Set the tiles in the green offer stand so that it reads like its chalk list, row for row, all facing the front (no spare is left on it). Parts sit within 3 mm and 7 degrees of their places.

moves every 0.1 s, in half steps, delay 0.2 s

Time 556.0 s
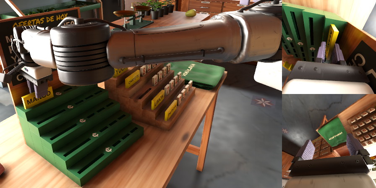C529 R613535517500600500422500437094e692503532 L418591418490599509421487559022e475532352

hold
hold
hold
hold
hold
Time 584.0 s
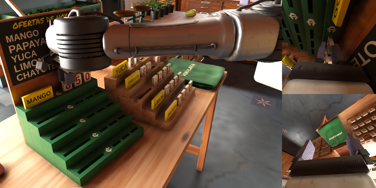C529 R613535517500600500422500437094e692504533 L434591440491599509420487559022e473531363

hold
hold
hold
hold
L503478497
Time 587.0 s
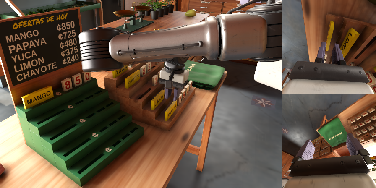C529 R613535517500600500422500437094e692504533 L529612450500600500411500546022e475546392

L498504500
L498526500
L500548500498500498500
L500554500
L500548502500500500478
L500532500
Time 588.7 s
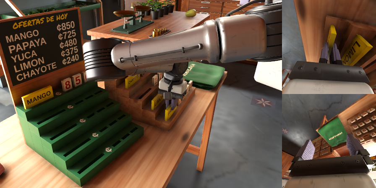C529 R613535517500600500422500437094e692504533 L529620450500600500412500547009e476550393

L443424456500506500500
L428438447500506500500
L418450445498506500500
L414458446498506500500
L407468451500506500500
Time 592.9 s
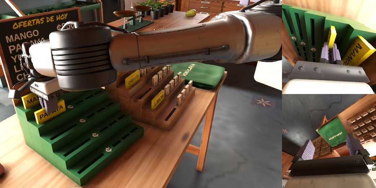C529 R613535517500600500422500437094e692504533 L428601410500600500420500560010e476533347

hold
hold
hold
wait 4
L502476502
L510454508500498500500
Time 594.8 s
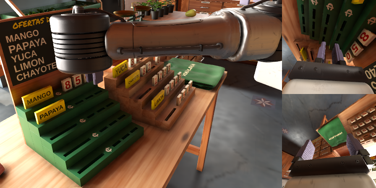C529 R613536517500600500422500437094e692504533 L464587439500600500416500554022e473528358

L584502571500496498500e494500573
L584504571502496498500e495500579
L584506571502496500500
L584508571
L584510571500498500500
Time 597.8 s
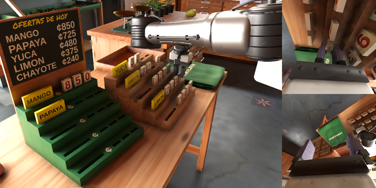C529 R613535517500600500422500437094e692504533 L544617510500600500412500547020e503548443

hold
hold
hold
L500474500
L498446498
L486420493500504500500e477450491
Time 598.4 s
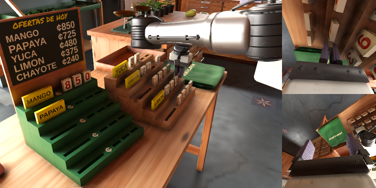C529 R613535517500600500422500437094e692504533 L544615510500600500412500547009e503547443

L473410481500506500500e464440475
L451420464500506500500e451448458
L431440448500506500500e440458436
L418456439498506500500
L415468433498506500500
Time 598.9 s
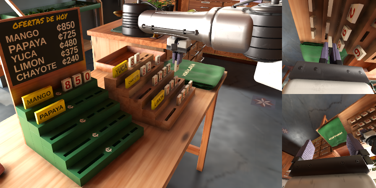C529 R613535517500600500422500437094e692504533 L536596504500600501413499550009e492534433

L415474433
L417476431500504500500
L417476431e458482413
L417476431498504500500e465480409
L417478431498504500500e472486412
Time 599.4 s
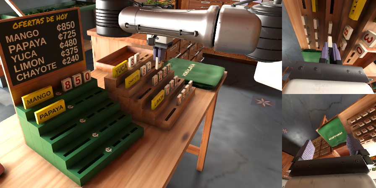C529 R613535517500600500422500437094e692504533 L513587486500600501416499554009e478529409

L415480431500504500500e475492409
Re500494500 L413486434500504500500e482492412
L410494436e488496421
L407504441498502500500e492504428
L406512446500504500500e498506435
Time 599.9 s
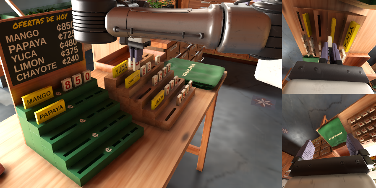C529 R613536517500600500422500437094e692503533 L489582467500600500418500557009e472527385

L403526452e498506447
L408532455500502500500
L427540465
L445548476500502502500
L471542488
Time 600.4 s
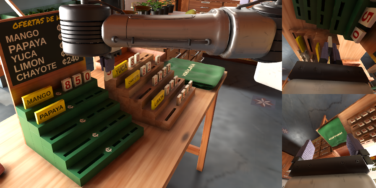C529 R613535517500600500422500437094e692503533 L464588453501600500419500559009e472530372

L491530496
L500516500
L500506500
hold
hold
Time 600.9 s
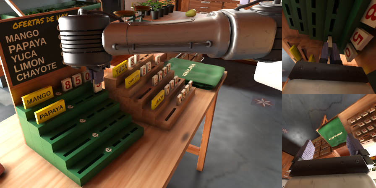C529 R613535517500600500422500437094e692503533 L459596450500600500420500560009e472532371

hold
L500504500
L500508500502498498500
L500510500
L500512500
L502512500
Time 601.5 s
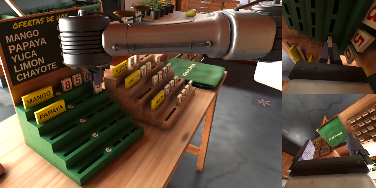C529 R613535517500600500422500437094e692503533 L458598450501600501419500559009e472533371

L502512500
L500510500
L500510500
L500506500
hold
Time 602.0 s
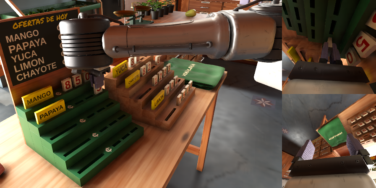C529 R613535517500600500422500437094e692503533 L459601450501600501419500559009e472534372

hold
L500500500500500500513
hold
hold
hold
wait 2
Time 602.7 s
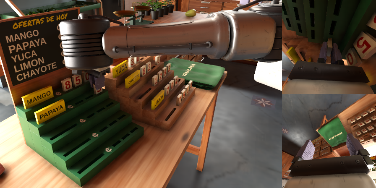C529 R613535517500600500422500437094e692503533 L459601450501600501419500559022e472535372

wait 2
L500478500
L503454503
L517436519500498500500
L535430537498496500500e498468525
L554442556498494500500e500470545
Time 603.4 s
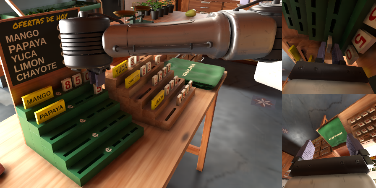C529 R613535517500600500422500437094e692503533 L459594451501600501419500559022e472532372

L564460565500494500500
L572478572500494500500
L572490574500494500500
L571498576500494500500
L571502576500494500500e517496582
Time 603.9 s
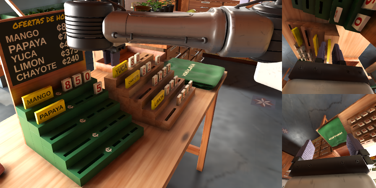C529 R613535517500600500422500437094e692504533 L475583467500600500416500555022e473527388

L570504574500494500500e521494581
L568504575500494500500
L568506573500496500500
L567508571500496500500
L559510560500494500500
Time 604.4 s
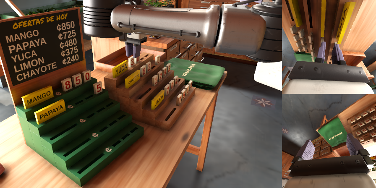C529 R613535517500600500422500437094e692503533 L495583488500600500413500550022e479528411

L547512547e526502553
L527518527500498500500
L511520512
L503514503
L500504500
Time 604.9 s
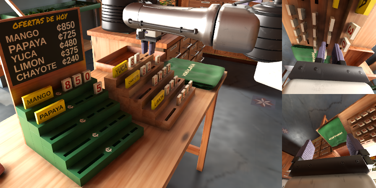C529 R613535517500600500422500437094e692503533 L507587501500600499411500547022e485530424

hold
hold
L500524500502498500500
L500548500
L500556498
L500548500502500500478
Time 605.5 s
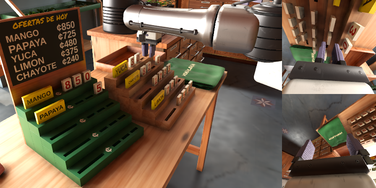C529 R613535517500600500422500437094e692504533 L507592501500600500411500546022e485533424

L500532500
L500516500500500500500
L498506500
hold
hold
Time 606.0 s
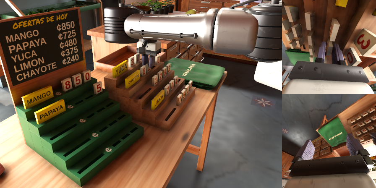C529 R613535517500600500422500437094e692503533 L507601501500600501411500546013e486538424

hold
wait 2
L500476500
L500448498
L490422494500504500500e490452490
Re500500500 L478410484500508500500
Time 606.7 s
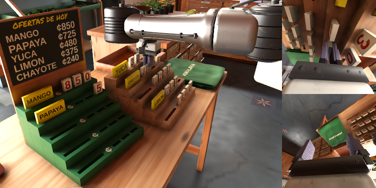C529 R613535517500600500422500437094e692503533 L507597501500600501411500546009e485535423

L459418464498508500500
L442434445498508500500
L435462431498508500500
L431472423500506500500
L429486422500506500500
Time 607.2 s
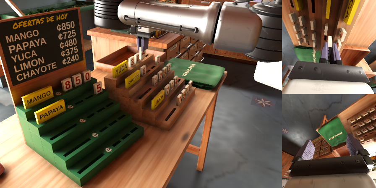C529 R613536517500600500422500437094e692504533 L497577492500600501414500552009e478523410

L428492420498506500500
L430498417498504500500
L430502419500504500500
L430506419500504500500e491498416
L430510419500504500500
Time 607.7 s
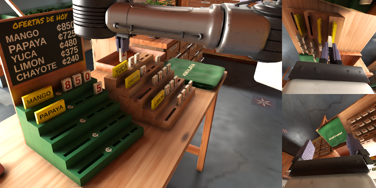C529 R613535517500600500422500437094e692504533 L477574470500600500417500556009e472524385

L429516422
L429526424498502500500
L437542432498504500500
L446558443
L465566463
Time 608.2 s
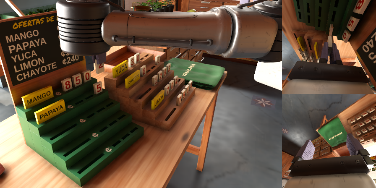C529 R613535517500600500422500437094e692503533 L458579448500600500419500559009e472527366

L484566483
L495552495e499508504
L498534500e499504506
L498514500
hold
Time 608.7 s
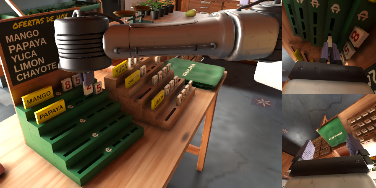C529 R613536517500600500422500437094e692504533 L452595441500600500420500559009e472532364

hold
hold
L502502500
L502506502504500499500
L502510502
L500510500
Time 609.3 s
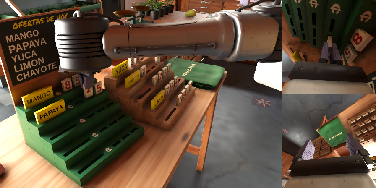C529 R613535517500600500422500437094e692504533 L452597441500600501420499559009e472532363

L500510500
L500512500
L500512500
L500512500
L500508500
